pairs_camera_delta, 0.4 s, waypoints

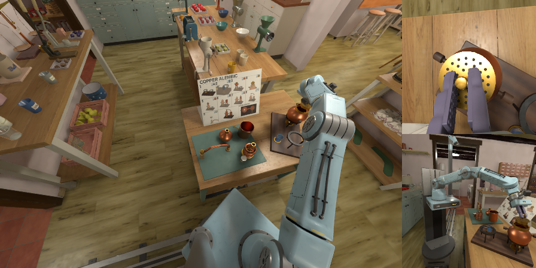R 634 -184 777, 59 20 78, 39 78 -49, 12. Camera 1548, 0 -54 -84

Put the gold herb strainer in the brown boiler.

position x=-2 y=+8 z=+17 grip=-4
